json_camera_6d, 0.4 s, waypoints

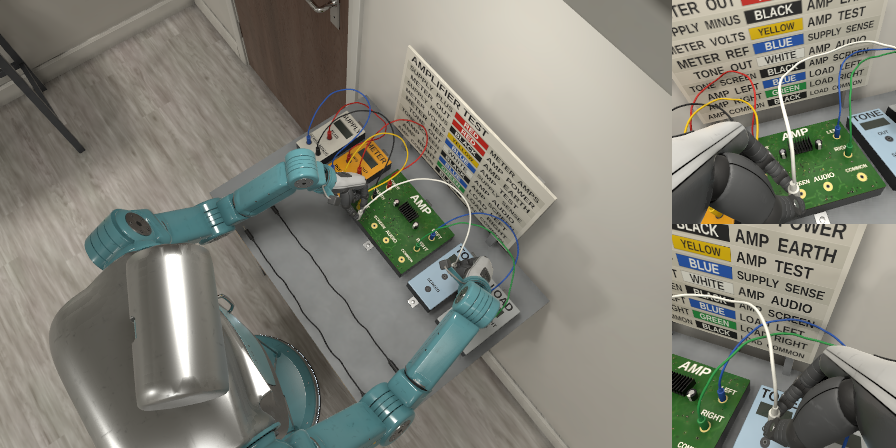R 275 100 1226, -38 1 93, 84 -41 35, 0, tips 15 37 124, 16 58 126, 7 45 63. L 54 -30 1278, 22 73 65, -69 59 -42, 1, tips 15 -36 125, 16 -58 125, 7 -45 65. Base. Camera 1348, 0 -36 -93
{"right": {"position": [0.275, 0.100, 1.226], "rotation": [-0.381, -0.913, -0.145, 0.843, -0.407, 0.351], "gripper": 0.000, "thumb": [0.015, 0.037, 0.124], "index": [0.016, 0.058, 0.126], "middle": [0.007, 0.045, 0.063]}, "left": {"position": [0.054, -0.030, 1.278], "rotation": [0.691, 0.350, -0.633, -0.687, 0.590, -0.424], "gripper": 0.001, "thumb": [0.015, -0.036, 0.125], "index": [0.016, -0.058, 0.125], "middle": [0.007, -0.045, 0.065]}, "base": [0.000, 0.000, 0.000]}

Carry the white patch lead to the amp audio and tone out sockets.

{"right": {"position": [0.280, 0.110, 1.278], "rotation": [-0.536, -0.806, -0.252, 0.763, -0.590, 0.264], "gripper": 0.000, "thumb": [0.016, 0.050, 0.120], "index": [0.018, 0.043, 0.121], "middle": [0.006, 0.045, 0.063]}, "left": {"position": [0.120, 0.010, 1.317], "rotation": [0.523, 0.425, -0.738, -0.798, 0.549, -0.249], "gripper": 0.000, "thumb": [0.016, -0.047, 0.121], "index": [0.018, -0.048, 0.122], "middle": [0.007, -0.045, 0.064]}, "base": [0.000, 0.000, 0.000]}
